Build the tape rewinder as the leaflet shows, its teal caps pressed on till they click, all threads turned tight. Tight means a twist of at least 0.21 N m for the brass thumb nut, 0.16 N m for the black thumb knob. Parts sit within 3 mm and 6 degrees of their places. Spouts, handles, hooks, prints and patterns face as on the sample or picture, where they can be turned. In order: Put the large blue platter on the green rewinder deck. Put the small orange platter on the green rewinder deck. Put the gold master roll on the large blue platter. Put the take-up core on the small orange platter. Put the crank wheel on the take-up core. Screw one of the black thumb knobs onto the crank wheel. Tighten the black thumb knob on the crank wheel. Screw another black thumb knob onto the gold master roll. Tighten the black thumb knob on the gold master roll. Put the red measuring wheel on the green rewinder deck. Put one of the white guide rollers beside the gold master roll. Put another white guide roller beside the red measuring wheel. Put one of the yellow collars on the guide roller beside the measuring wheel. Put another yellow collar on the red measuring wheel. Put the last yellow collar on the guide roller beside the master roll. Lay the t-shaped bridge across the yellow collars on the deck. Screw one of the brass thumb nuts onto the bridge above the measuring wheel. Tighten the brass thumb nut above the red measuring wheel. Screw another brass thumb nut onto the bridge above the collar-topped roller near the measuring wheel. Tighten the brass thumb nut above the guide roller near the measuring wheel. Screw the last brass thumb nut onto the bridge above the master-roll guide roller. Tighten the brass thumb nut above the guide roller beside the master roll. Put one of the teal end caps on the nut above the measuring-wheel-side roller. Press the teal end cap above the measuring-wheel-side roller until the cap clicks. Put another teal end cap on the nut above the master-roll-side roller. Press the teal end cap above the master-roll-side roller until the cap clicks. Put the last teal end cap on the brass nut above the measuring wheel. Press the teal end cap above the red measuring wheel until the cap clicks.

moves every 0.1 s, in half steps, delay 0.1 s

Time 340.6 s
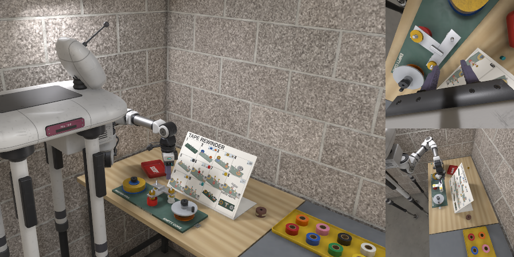C522 R478719660501600500479500598051e399661705

R464506610500436500500
R469508610501434501500
R479512612501432501500
R489514611500432500500
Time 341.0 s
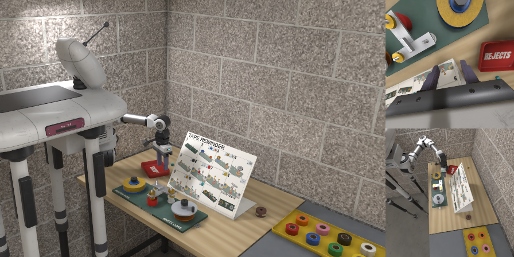C522 R470719682501600500439501580051e382662701

R499516610500432500500
R509518610500430500500
R520520608500430500500
R527522607500430500500
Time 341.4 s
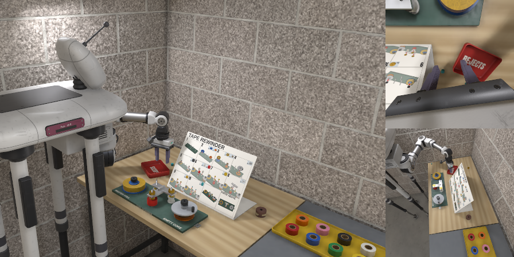C522 R470723707500600499407500537051e381663701

R536524604503430500500
R545526602503430500500
R551526599501432499500
R554528597500434500500
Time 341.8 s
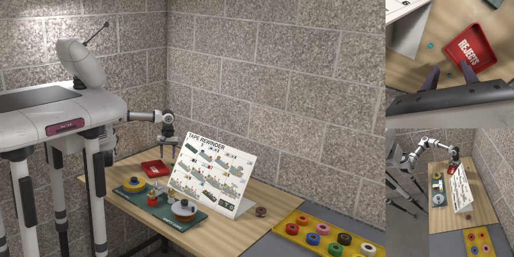C522 R477728728500600500401500489051e393665704

R552530595500436500500
R554532594501438499500
R552536595503440500500
R551538594503444500500
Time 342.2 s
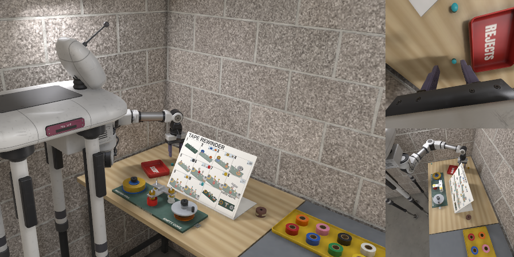C522 R486733745500600499413500452051e405668707

R543540585501452499500
R531536574501462499500
R519528552501474499500
R511518530503484500500
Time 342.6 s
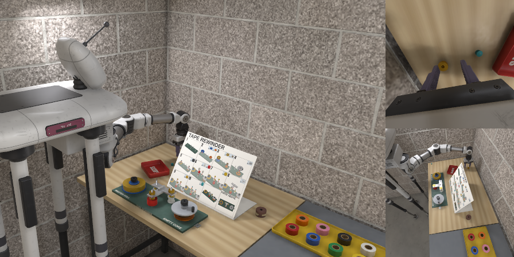C522 R494741762500600499434499425051e424674706

R506510513
R505504506
R503500503500500500500
hold
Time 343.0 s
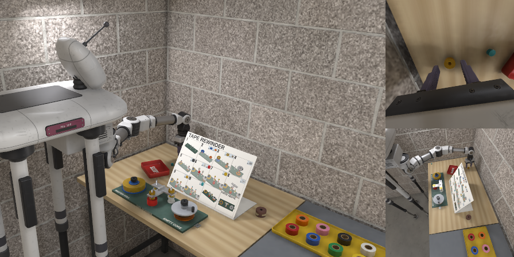C522 R495743767500600500440500420051e430676705

hold
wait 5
R503500500
hold
hold
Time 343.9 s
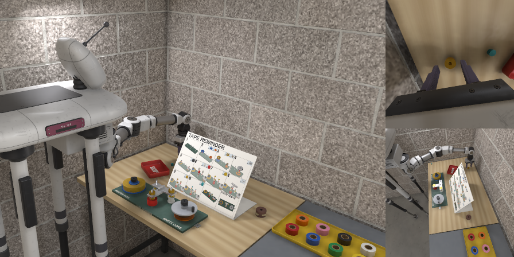C522 R496743767500600500440500420051e431676705

hold
R499510499500498500500
R499520496500496500500
R497526497
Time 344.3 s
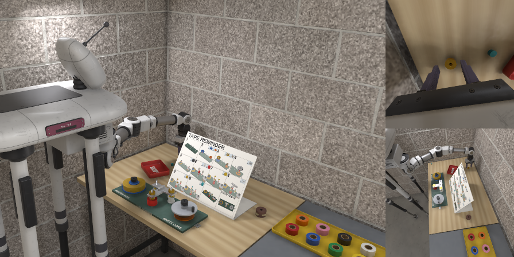C522 R496745766500600500441500419051e430677705

R499522499500498500460
R500514500500500500460
R500508500500500500460
R500504500
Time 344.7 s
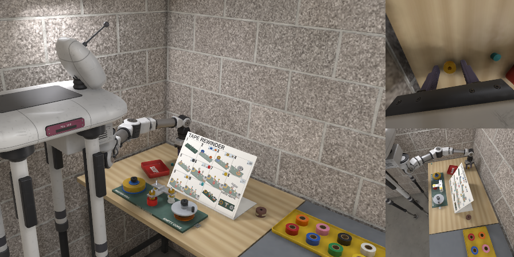C522 R495748766500600500442500419040e430678705

R500502500500500500460
hold
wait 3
R499486499500494500500
R499466496500484500500
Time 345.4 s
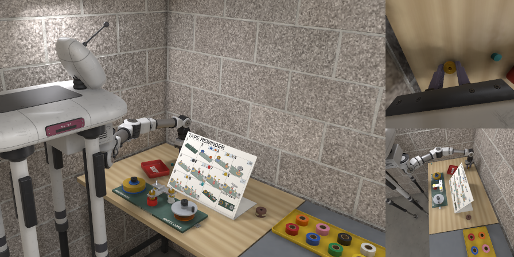C522 R495748766500600500442500419028e430679705

R495440486501454499500
R490426471499424499500
R483426459499404499500
R482434452499398499500
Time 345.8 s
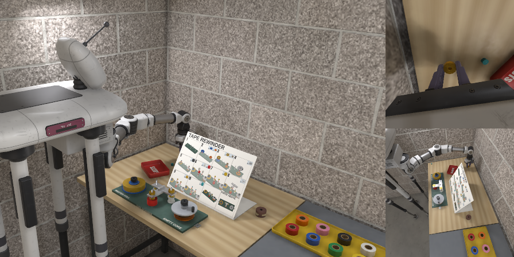C522 R495739763500600500467500406028e425673706

R481444448500396500500e442470504
R478452445497396500500e445474501
R478460442497396500500e448474498
R477468440497396500500e451468496
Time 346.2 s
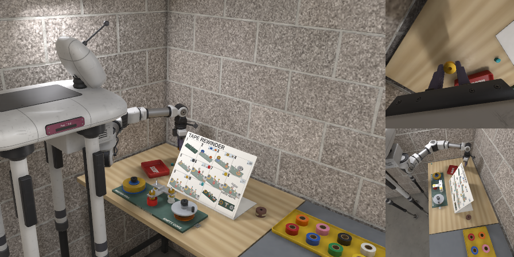C522 R490726752500600501544500410028e410664706

R477470438497396500500
R477474438497396500500
R477476435500396500500
R479480434500396500500
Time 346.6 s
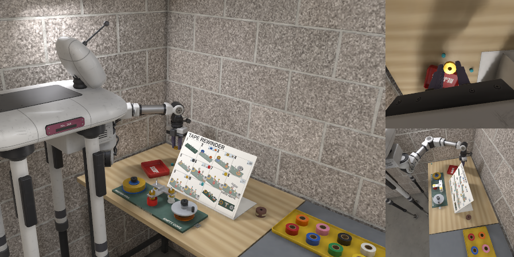C522 R485720739500600500592500461028e401657705

R476482431497396500500
R476484428497396500500
R477486419497396500500
R477488414500400500500
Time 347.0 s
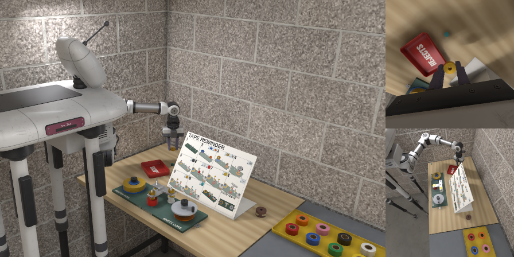C522 R481717727500600500597500523028e394652703

R477492405499420499500
R479494395497448500500e471472483
R484498389497474500500e481482487
R491502390
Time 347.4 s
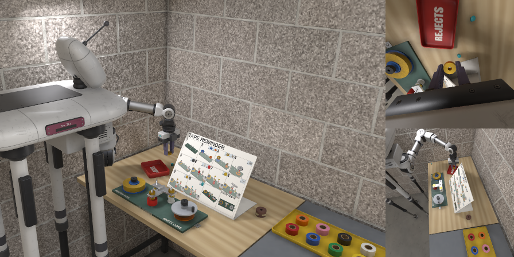C522 R476715708501600500571499570028e387644699

R500504401
R507506414
R511506437
R511504461
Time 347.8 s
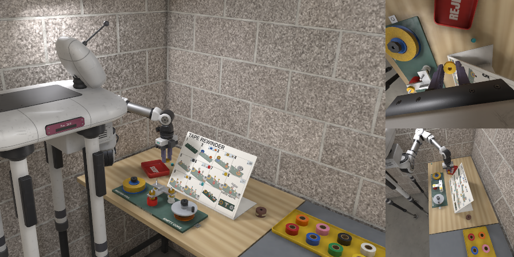C522 R476716688500600500568499573028e387641697

R507502483
hold
hold
B499499500
B491496500
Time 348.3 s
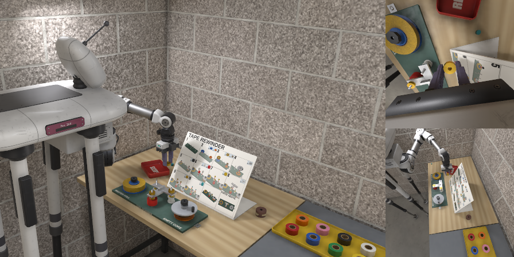C522 R477717683501600500568500573028e390640698

B477492500
B461487500
R498494494 B451483500
B450483500
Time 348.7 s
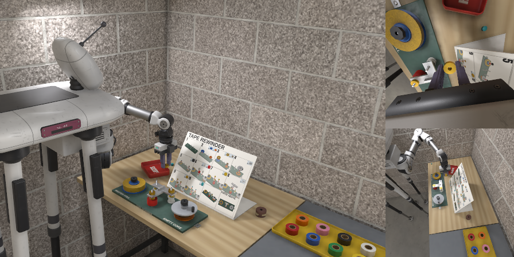C522 R474717676500600500568500573028e387640690

B458485500
B473491500
hold
hold
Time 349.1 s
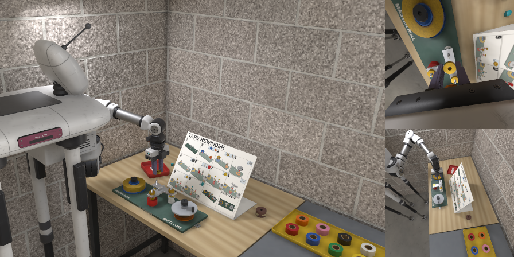C522 R466716658501600500568499573028e379640673

hold
hold
hold
hold
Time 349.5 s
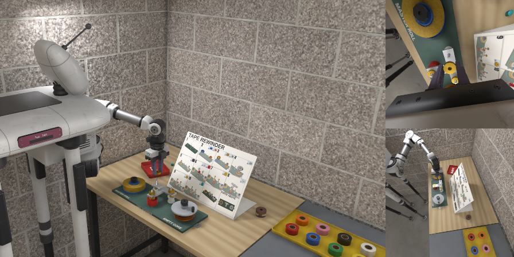C522 R466716659500600500568500573028e379640674

hold
hold
hold
hold
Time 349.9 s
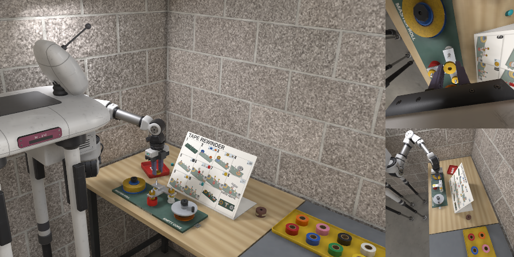C522 R466716659501600500568500573028e379640674

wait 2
R499508501
R497518503
R494526505
R494528505
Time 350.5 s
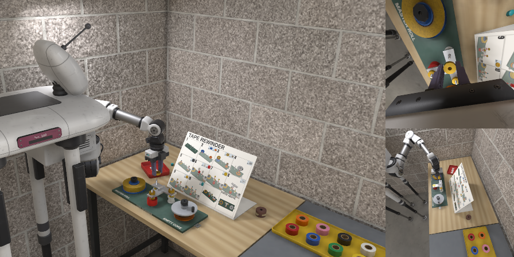C522 R466719659500600500568500573028e379642674

R494528505
R497528503
R499530501
R500532500
